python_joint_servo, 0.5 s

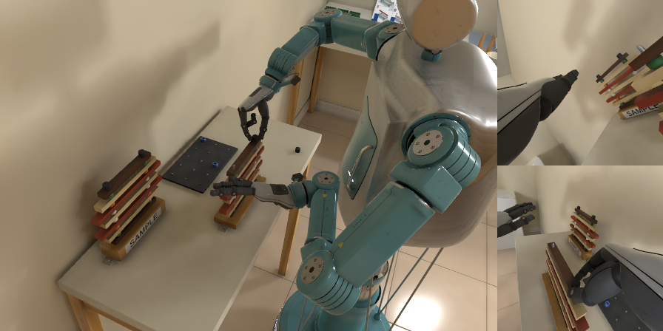R joints 71 61 -83 128 63 -42 60, 389 -106 202, -19 46 -87, 92 38 0, 8, tips 15 31 125, 15 63 125, 6 45 63. L joints 43 33 -95 126 -46 -115 95, 407 159 161, 69 23 -68, -63 -26 -73, 30, tips 55 -104 75, 27 -143 97, 4 -153 102. Torso joints 419. Camera 353 841 892, 4 -76 -65, -99 -10 6
right.servo_j([1.243, 1.067, -1.454, 2.230, 1.093, -0.725, 1.044])
right.gripper.move(0.008)
right.move_thumb(0.015, 0.031, 0.125)
right.move_index(0.015, 0.063, 0.125)
right.move_middle(0.006, 0.045, 0.063)
left.servo_j([0.749, 0.575, -1.661, 2.203, -0.810, -2.009, 1.659])
left.gripper.move(0.030)
left.move_thumb(0.055, -0.104, 0.075)
left.move_index(0.027, -0.143, 0.097)
left.move_middle(0.004, -0.153, 0.102)
torso.move(0.419)

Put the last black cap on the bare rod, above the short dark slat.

right.gripper.move(0.018)
right.move_thumb(0.015, 0.024, 0.124)
right.move_index(0.015, 0.069, 0.125)
right.move_middle(0.006, 0.044, 0.070)
left.move_thumb(0.056, -0.103, 0.075)
left.move_middle(0.004, -0.154, 0.102)
